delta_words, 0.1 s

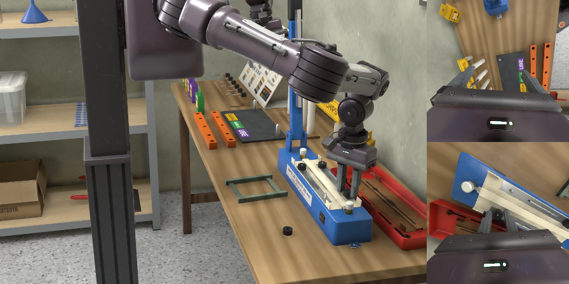R 324 643 1241, 0 100 0, -70 0 72, 27. L 174 446 1744, 21 98 -7, -97 22 7, 110. Base. Camera 726, 0 38 92, 100 1 0

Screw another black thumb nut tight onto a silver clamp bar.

R away 1 ccw 30 B500500500
